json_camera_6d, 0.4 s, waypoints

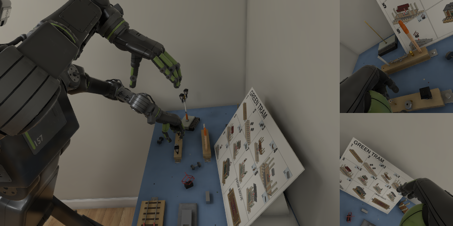R -39 -79 582, 14 86 49, 98 -5 -19, 96, tips 15 -12 123, 21 106 124, 4 106 125, -13 107 122, -28 104 102. L 24 106 980, 18 85 50, -95 28 -14, 22, tips 15 -21 124, 15 -72 125, 6 -44 74, -10 -40 66, -21 -39 59. Base. Camera 635, -14 -86 -49
{"right": {"position": [-0.039, -0.079, 0.582], "rotation": [0.143, -0.507, 0.850, 0.980, -0.050, -0.195], "gripper": 0.096, "thumb": [0.015, -0.012, 0.123], "index": [0.021, 0.106, 0.124], "middle": [0.004, 0.106, 0.125], "ring": [-0.013, 0.107, 0.122], "little": [-0.028, 0.104, 0.102]}, "left": {"position": [0.024, 0.106, 0.980], "rotation": [0.255, 0.448, -0.857, -0.950, 0.281, -0.137], "gripper": 0.022, "thumb": [0.015, -0.021, 0.124], "index": [0.015, -0.072, 0.125], "middle": [0.006, -0.044, 0.074], "ring": [-0.010, -0.040, 0.066], "little": [-0.021, -0.039, 0.059]}, "base": [0.000, 0.000, 0.000]}

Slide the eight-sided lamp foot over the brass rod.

{"right": {"position": [-0.040, -0.079, 0.582], "rotation": [0.143, -0.508, 0.849, 0.979, -0.051, -0.196], "gripper": 0.096, "thumb": [0.015, -0.012, 0.123], "index": [0.021, 0.106, 0.124], "middle": [0.004, 0.106, 0.125], "ring": [-0.013, 0.107, 0.122], "little": [-0.028, 0.104, 0.102]}, "left": {"position": [0.027, 0.126, 0.990], "rotation": [0.255, 0.447, -0.857, -0.950, 0.281, -0.136], "gripper": 0.015, "thumb": [0.015, -0.026, 0.124], "index": [0.015, -0.067, 0.125], "middle": [0.006, -0.044, 0.074], "ring": [-0.010, -0.040, 0.066], "little": [-0.021, -0.039, 0.060]}, "base": [0.000, 0.001, 0.000]}
